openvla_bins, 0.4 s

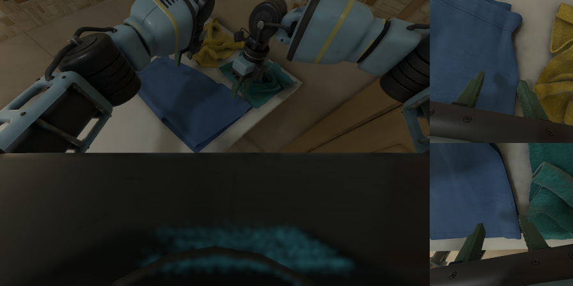R 90 -187 511, -16 48 87, 74 -53 42, 55. L -123 -331 564, -37 19 91, 66 -64 40, 55. Base. Head 0 69. Camera 1258, 0 -36 -93

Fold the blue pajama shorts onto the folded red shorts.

125 115 101 142 132 150 128 113 135 93 134 145 141 127 128 128 128 128 128
